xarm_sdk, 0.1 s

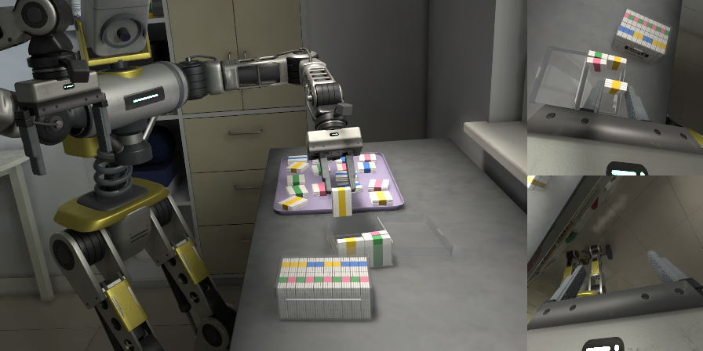R 316 -342 309, 0 0 -100, 0 -100 0, 110. L 544 94 134, 39 -52 -76, -81 -59 -1, 38. Base. Camera 1012 -797 518, -56 76 -33, 82 57 -8
right.set_servo_cartesian([316.4, -342.2, 308.8, 179.9, 0.0, 0.0])
right.set_gripper_position(850)
left.set_servo_cartesian([543.8, 93.7, 134.3, -179.5, -40.5, -54.0])
left.set_gripper_position(292)
base.move(0.0, 0.0, 0.0)

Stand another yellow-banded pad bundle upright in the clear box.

right.set_servo_cartesian([316.2, -342.1, 308.5, 179.9, 0.0, 0.0])
left.set_servo_cartesian([552.8, 81.4, 131.7, -180.0, -44.4, -53.7])
left.set_gripper_position(285)
base.move(-0.1, 0.0, 0.0)
